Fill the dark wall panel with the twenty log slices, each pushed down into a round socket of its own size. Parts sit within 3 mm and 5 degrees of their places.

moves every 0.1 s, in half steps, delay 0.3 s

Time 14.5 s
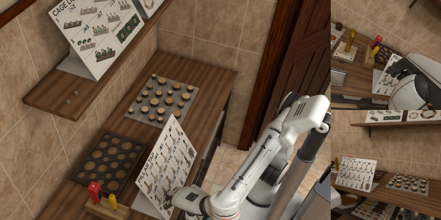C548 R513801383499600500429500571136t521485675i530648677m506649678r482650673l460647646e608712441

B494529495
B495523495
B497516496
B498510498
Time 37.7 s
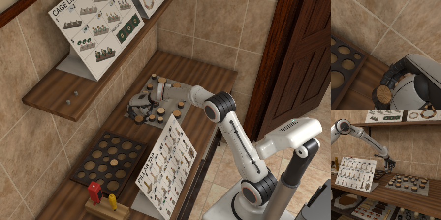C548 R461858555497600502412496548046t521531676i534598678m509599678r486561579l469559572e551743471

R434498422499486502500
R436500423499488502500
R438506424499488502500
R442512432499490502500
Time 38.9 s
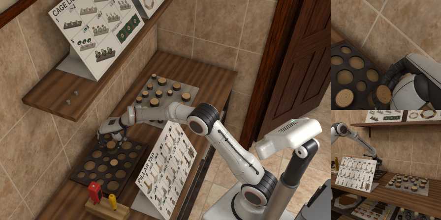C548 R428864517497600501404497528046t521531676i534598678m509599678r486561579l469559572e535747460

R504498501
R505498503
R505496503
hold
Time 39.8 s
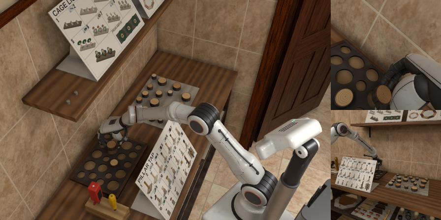C548 R429864517497600500404497528046t521531676i534598678m509599678r486561579l469559572e536747460

R501516498502500501500
R501514498
R503514499
R503512499
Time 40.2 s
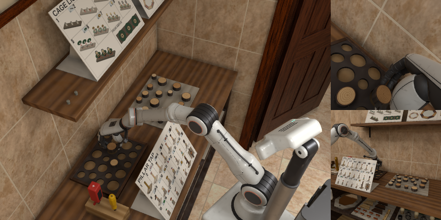C548 R429868517497600500404497528046t521531676i534598678m509599678r486561579l469559572e535748461

R503510499
R503506499
hold
hold
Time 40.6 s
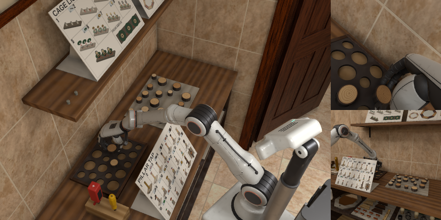C548 R429871517497600501404497528046t521531676i534598678m509599678r486561579l469559572e534750461

Rt500506499i500497499m500497499
R503500499t500501500i500500501m500499500
Rt500499500i500501500m500501500
R503498499t500498500i500502500m500502500
R503496499t500498500i500502499m500503500
R503492499t500497500i500503500m500503500
R503472499t500497500i500503500m500503500
R505450503t500499500i500505500m500503500r500497504l501498505
R513444516r500496506l500498505
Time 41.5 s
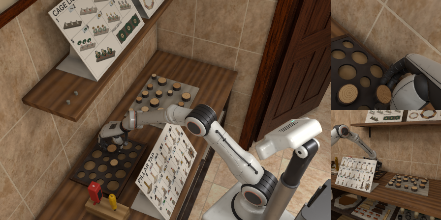C548 R429872517497600501404497528050t521529676i534600678m509601678r486561579l469559572e534750462

R528456533r500497510l501497508
R544470556i499500500r500500506l500499505
R558480575498502499500r500500504l500500504
R566488581r500500503l501500502
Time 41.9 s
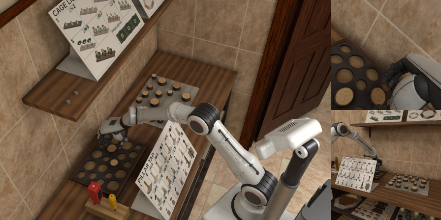C548 R429863518496600501404496528056t521527676i534605678m509604678r486559583l469558576e536746460

R567494579500502500500l501500502
R570498576r500500503l501500502
R571498577500502500500r500500503l500500502
R572498575l500499502
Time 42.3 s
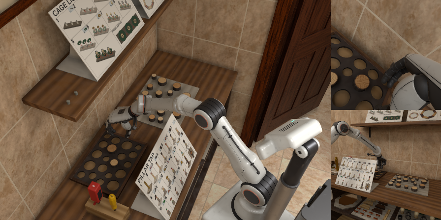C548 R443859535497600501404497529056t521527676i533605678m509605678r486558591l469556582e544745468

R574498573500502500500
R575498572l501499501
R575498572500502500500
R576498570
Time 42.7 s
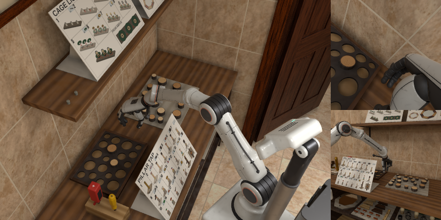C548 R456859550496600501405496530056t521527676i533605678m509605678r486557594l469556584e549746473

R577500568501502498500
R577500568501504498500
R575502567
R570510561500502500500
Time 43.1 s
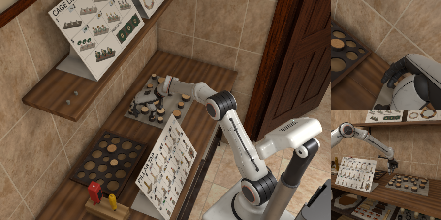C548 R472859565496600501405496531056t521527676i533605678m509605678r486557594l470555585e555749480

R559516552
R541522535
R524524521
R512516508
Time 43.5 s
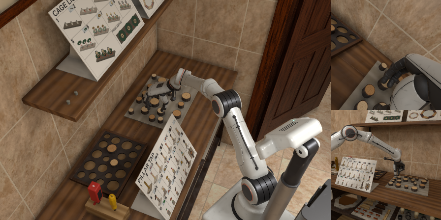C548 R490861582497600501406497533056t521527676i533605678m509605678r486557594l470555585e563756489

hold
hold
hold
hold
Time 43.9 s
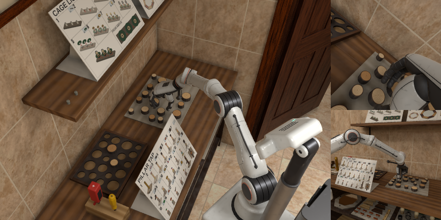C548 R494865586497600500406497533056t521527676i533605678m509605678r486557594l470555585e564759492

hold
R499498497
R498498496
hold
hold
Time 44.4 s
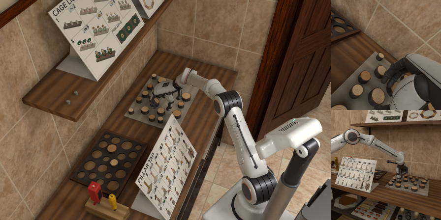C548 R494865586497600501406497533056t521527676i533605678m509605678r486557594l470555585e564759491

hold
R499518497t500505500i500495500m500495500
R501534496
R501534496t500505500i500495500m500495500
R501518498t500504500i500495500m500495500
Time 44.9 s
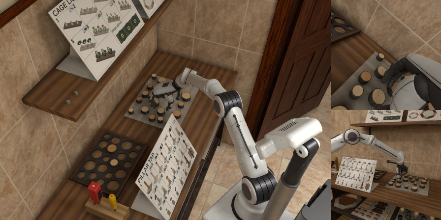C548 R494865586497600501406497533056t521527676i533605678m509605678r486557594l470555585e564759491

R501506498t500504500i500495500m500495500
Rt500504500i500495500m500495500
Rt500502500i500499500m500499500
Rt501507499i500498499m500498499r500500497l500501498
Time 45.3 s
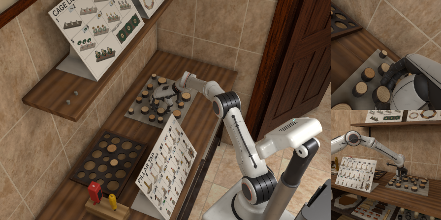C548 R494871585497600501406497533045t521533677i533599678m509599678r486557594l470555585e563762493

Rt501512498i499496499m500496498r500500496l501500496
Rt501513497i499495498m500494497r500500496l501501496
R501486498t501513498i499493499m500493498r500500496l501501496
R501462498t501512497r500500496l501501496
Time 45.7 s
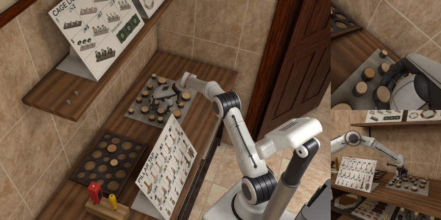C548 R494871585497600501406497533041t521534677i534597678m509597678r486557592l470556583e563762493

R493446493r500500496
R481446482r499501496l500501497
R463456465500502500500r499501496l500500497
R442466449r499501496l500501497
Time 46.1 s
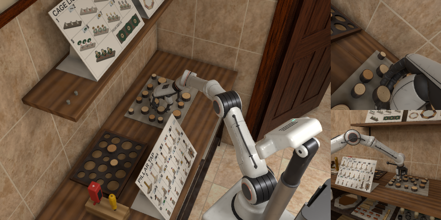C548 R494866585497600501406496533040t522535677i533596678m509596678r486557587l471557578e564760492

R427478437t500513498r500501496l500501497
R424490434
R422496433r500502498l500501498
R424498434
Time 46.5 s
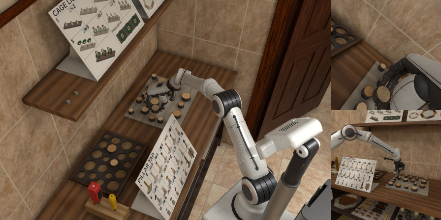C548 R484858577496600501406496534040t522535676i533596678m509596678r486558583l470558575e561752486

R425496435500500500500
R424496434r499502499
R425498433
R425498435500502500500
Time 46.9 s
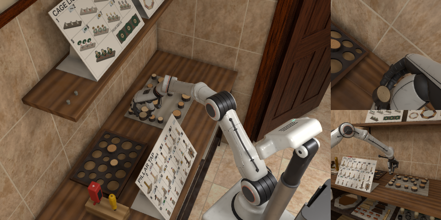C548 R465857561497600501406497534040t521535677i533596678m509596678r486560580l469559572e552748478

R425498435
R424500434
R428506439
R436512445
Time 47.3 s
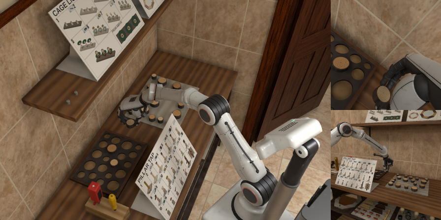C548 R448858547497600501406497535040t521535677i533596678m509596678r485561580l469559572e545747471

R452522456
R470524473
R486520488
hold
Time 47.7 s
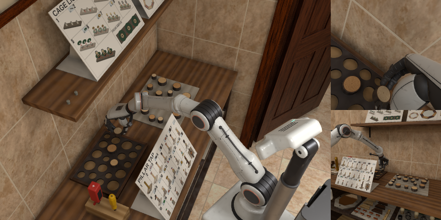C548 R433861535498600501406497535040t521535677i533596678m509596678r485561580l469559572e538750467

hold
R503496499
hold
hold
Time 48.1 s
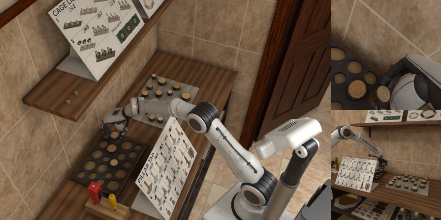C548 R431864534497600501406497535040t521535677i533596678m509596678r485561580l469559572e536752467

hold
R504498501
R504498501500502500500
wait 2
R503508499
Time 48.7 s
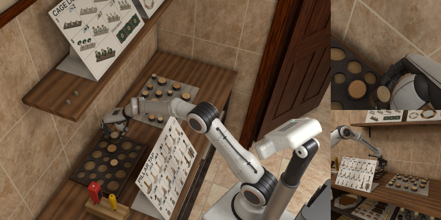C548 R431864534497600501406497535040t521535677i533596678m509596678r485561580l469559572e536752467

R501518498
R501522498
R503516499
R503514499
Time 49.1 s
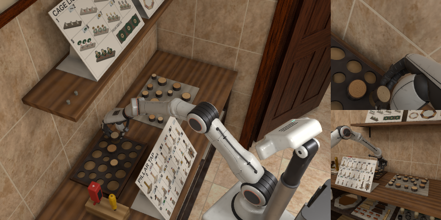C548 R432866534497600501407497536040t521535677i533596678m509596678r485561580l469559572e536753467

R503512499
R503514499
R503512499
hold
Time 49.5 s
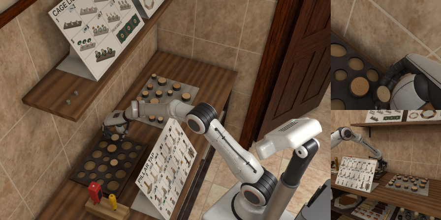C548 R431870534497600501407497536040t521535677i533596678m509596678r485561580l469559572e535754468

R503502499
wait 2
Rt500507499i500497499m500497499
R503500499t499500500i500499500m500499500
R503498499t500499500i500501500m500501500
Rt500498500i500502500m500502500
R503496499t500498500i500503500m500503500
R503490499t500498500i500503500m500503500
R503470499t500494500i500508500m500507500r500497504l501498504
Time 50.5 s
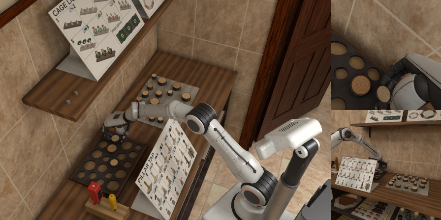C548 R432871534497600501407497536043t521533677i534597678m509597678r485561580l469559572e534755468

R503452502500498500500t500496500i500506500r501496505l500498504
R516446516500490500500r500497509l501498508
R533458534500484500500r500500506l501499506
R555470554499478502500r500500504
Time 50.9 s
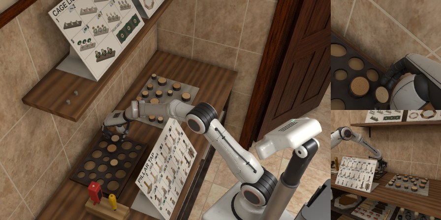C548 R432868534497600501407497535053t521529677i534603678m509603678r486559582l469558574e535754468

R573480563499472502500r500500503l500500502
R582488567497470501500r500500503l500500503
R586496562497472501500r500500503
R590500556497472501500r500500503
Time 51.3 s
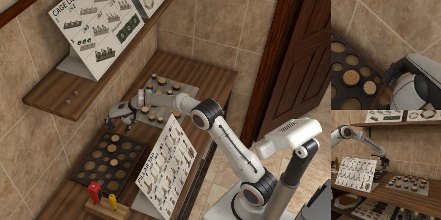C548 R442859544497600502402496519057t521527677i534605678m509605678r486557590l469556581e542752473

R597500549498472499500l501499501
R600498541498474499500l501499501
R602500535498474499500
R602500528498476499500
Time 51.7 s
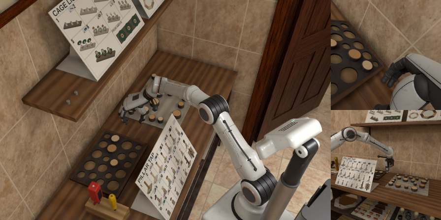C548 R458859555496600501400496500057t521527677i534605678m509605678r486557593l469556584e548755480

R605500520498478499500
R607500509498478499500
R606504504498480499500
R595512499497486498500
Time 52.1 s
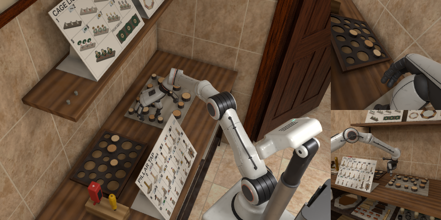C548 R480859562496600500402496482057t521527677i534605678m509605678r486557594l470555585e557757487

R584518494497488498500
R560524492498490496500
R538526494498494496500
R515518496
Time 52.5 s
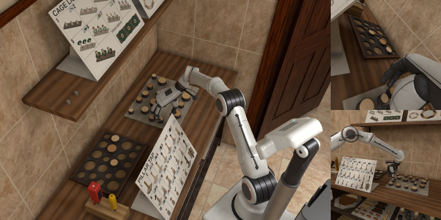C548 R502860563495600500405495469057t521527677i534605678m509605678r486557594l470555585e566755490

R505506496
hold
hold
hold
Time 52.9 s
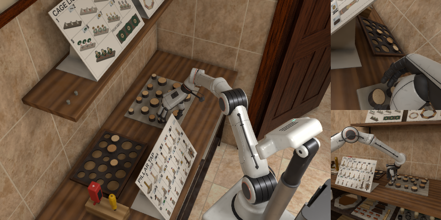C548 R508865562496600499406496465057t521527677i534605678m509605678r486557594l470555585e569756491

hold
hold
R499500497
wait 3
R501520498t500504500i500496500m500497500
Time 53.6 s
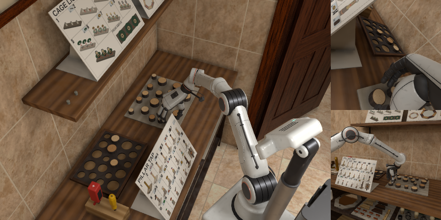C548 R508865562497600498406497465057t521527677i534605678m509605678r486557594l470555585e569756491

R503538499t500506500i500494500m500495500
R503534499t500506500i500494500m500495500
R500514500t500505500i500494500m500495500
Rt500505500i500494500m500495500
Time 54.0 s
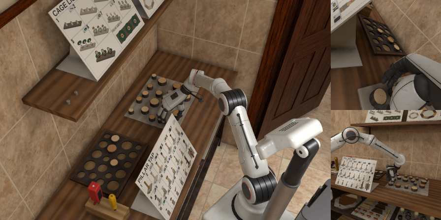C548 R508868562497600498406497465053t521529677i534603678m509604678r486557594l470555585e569757492

Rt500500499i500494500m500495500
Rt500502499i500498499m500499499
Rt501507499i499497499m500498499r500500499l500500499
R501494498t501514498i499496499m500497499r500500496l501500496
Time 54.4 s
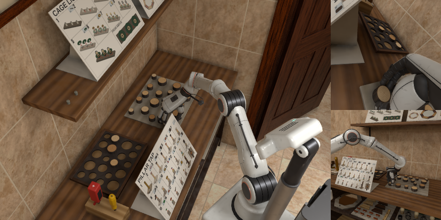C548 R508871562497600498406497465042t521533677i534596679m509597678r486557594l470555585e568759493

R501474498t501515497i499493498m500495498
R499450497r500500496l501501496
R489440488500504500500i499491498m499493498r500500496l501501496
R475442476500508500500r500500496
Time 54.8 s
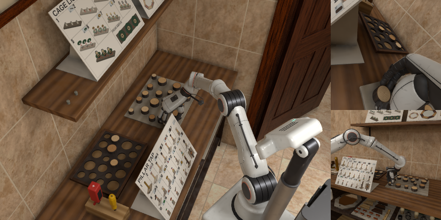C548 R508871562497600498406497465041t521535677i534597678m509598678r486557591l470555582e568759493

R453448459500512500500r500501496l500501497
R434454444500516500500t502514497r500501496l500501497
R424466434500516500500
R422474433500516500500m500495498r499501496l500501497
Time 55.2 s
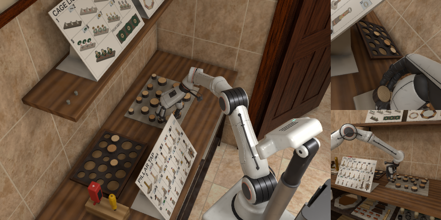C548 R504859559497600499405496470040t521535676i534596678m508596678r486557586l470556578e568752488

R422480433500518500500
R420484432500520500500
R420486432501520503500r500502498l500501498
R420490432501518503500
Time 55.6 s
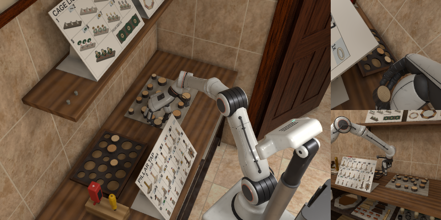C548 R485852544497600499401497484040t521535676i534596678m508596677r486558582l469558574e562739475

R420492432502518501500
R420496432502518501500
R420498432502518501500
R420500432499518502500
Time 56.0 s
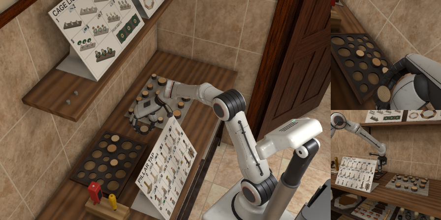C548 R468850529497600500400497499040t521535676i534595678m508597677r486560580l469559572e557733465

R420504432501516503500
R422508433502516501500
R420510432502516501500
R421512435502514501500
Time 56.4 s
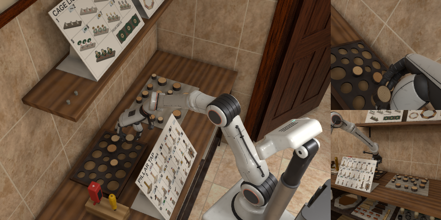C548 R452850516497600499401497511040t521535676i534595678m508597677r486560580l469559572e552732458

R421518435502512501500
R424522437502510501500
R431530442501510503500
R443534452501508503500
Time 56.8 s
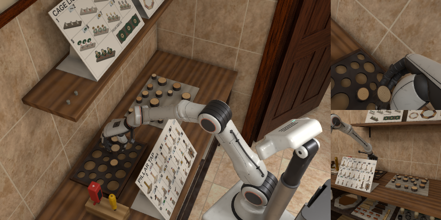C548 R432854500498600500403498524040t521535676i534595678m508597677r486560580l469559572e542735451

R462536467502504501500
R478532483502502501500
R493518493501502503500
R498504499
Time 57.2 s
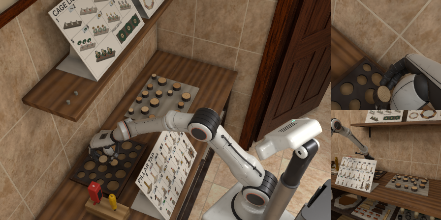C548 R420860490497600500404498529040t521535676i534595678m508597677r486560580l469559572e535740448

hold
R503498499
R503500499
R504510501
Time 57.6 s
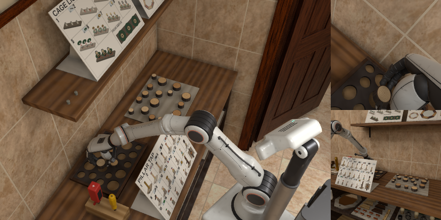C548 R418864489497600501405497530040t521535676i534595678m508597677r486560580l469559572e532743447

R507520500
R506522499
R503516499
R503514499
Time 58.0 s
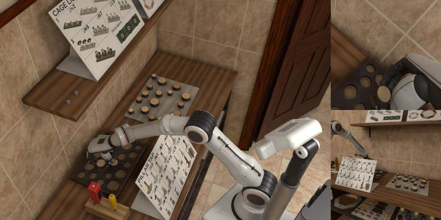C548 R418866489497600501405497530040t521535676i534595678m508597677r486560580l469559572e531743447

R503512499
R503512499
R503512499
hold
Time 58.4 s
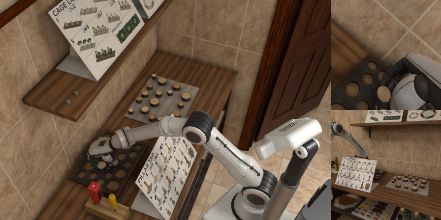C548 R419870489497600501405497530040t521535676i534595678m508597677r486560580l469559572e530745448

R503504499
hold
hold
Rt501510498i499494498m501497499r500501499
R503502499t500503500i499498500m500499500r500501500
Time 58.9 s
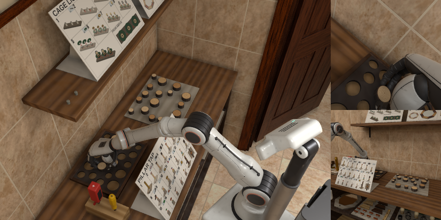C548 R419871489497600501405496530040t521535676i534595678m509596677r486560579l469559572e529746448

R503500499t500499500i500501500m500501500r500499500
R504498498t500499500i500502500r500499500
Rt500499500i500502500m500502500
R503492499t500498500i500502500m500503500
R503470502t500497500i500503500m500503500
R505450503500502500500t500498500i500502500
R515446517500512500500t501500500i500503500r500500505l500500504
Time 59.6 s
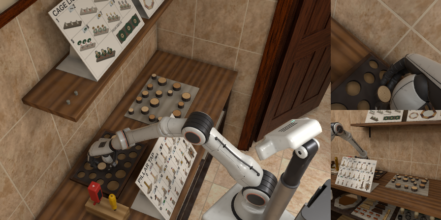C548 R419871489497600501405497530044t521533677i534597678m508598677r486560580l469559572e529746448

R530456534501520498500r500499505l500498505
R546470557501528498500r500498510l501497509
R556480574500534500500l501498504
R561490582500536500500r500499506
